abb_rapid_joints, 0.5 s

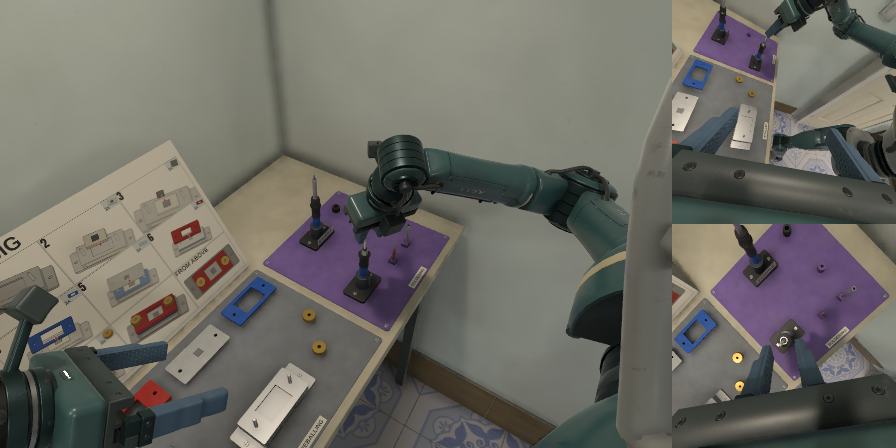R joints 38 63 -31 119 -124 103 -111, 439 -362 164, 29 -19 -94, -53 -85 1, 28. L joints 62 29 -44 92 -68 88 -30, 445 31 282, -27 -79 -55, -94 11 31, 110. Torso joints 401. Base. Camera 196 122 693, 40 -61 -69, -84 -54 0
T_ROB_R: MoveAbsJ [38.2,63.2,-30.7,119.5,-123.8,103.0,-111.2], vmax, fine, tool0;
T_ROB_R: g_MoveTo 28.2;
T_ROB_L: MoveAbsJ [62.3,29.5,-43.6,91.7,-68.1,87.6,-29.6], vmax, fine, tool0;
T_ROB_L: g_MoveTo 110.0;
Set_torso [400.5];
Set_base [0.0,0.0,0.0];

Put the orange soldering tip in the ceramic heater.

T_ROB_R: MoveAbsJ [28.5,73.9,-26.4,122.2,-118.6,93.5,-111.6], vmax, fine, tool0;
